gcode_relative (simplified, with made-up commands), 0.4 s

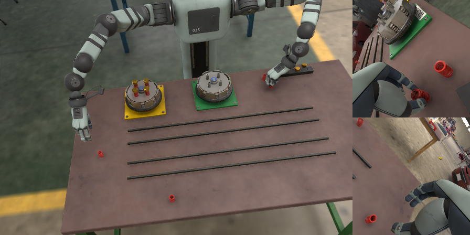R 624 -519 157, 0 0 -100, 100 -6 0, 40, tips 13 13 105, 20 65 105, 5 65 105, -9 34 56. L 374 277 26, 0 0 -100, -25 97 0, 6, tips 13 -25 104, 14 -50 105, 5 -37 59, -8 -34 52. Base. Camera 1333 -176 1052, -63 -1 -78, 10 99 -9

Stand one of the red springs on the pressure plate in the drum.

T2 G91 G1 X0.0 Y-0.1 Z5.3 A0.0 B0.0 C0.0 S0.0
T2 M100 (thumb) -0.3 -1.3 0.2
T2 M100 (middle) 0.0 -0.1 -1.4
T2 M100 (ring) 0.0 0.0 -1.4
